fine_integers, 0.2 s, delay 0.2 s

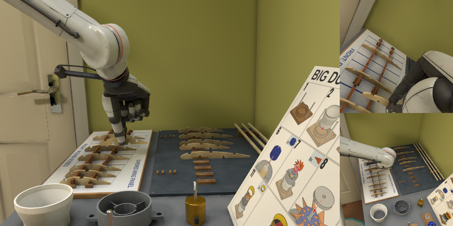R 528 195 66, 3 11 -99, 27 96 11, 0, tips 22 54 176, 24 74 178, 9 64 89, -14 60 80, -31 60 72. Base. Camera 535 -631 288, 15 97 -19, 99 -16 -3
52796,19474,6577,4323,30881,1757,0,2158,5377,17635,2368,7415,17840,913,6423,8888,-1439,6007,7989,-3127,5975,7219,0,0,0

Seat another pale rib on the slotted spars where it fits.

46731,15151,6006,4269,31068,1587,23,2232,6135,17409,2521,6536,17578,915,6424,8875,-1471,6046,7982,-3073,5971,7202,5,2,0
